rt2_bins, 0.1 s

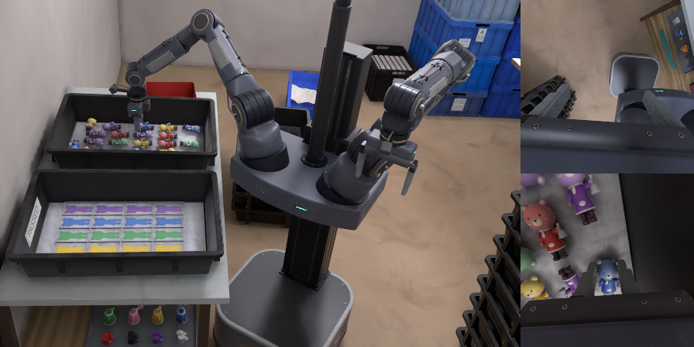R 41 -690 30, -9 -5 -99, -89 -45 10, 30. L 299 300 376, 0 0 -100, 0 -100 0, 110. Base. Camera 1458 532 1184, -73 -35 -59, -50 86 9

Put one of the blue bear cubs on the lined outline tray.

0 130 129 140 128 128 128 203 128 128 128 128 128 128 0 128 128 128
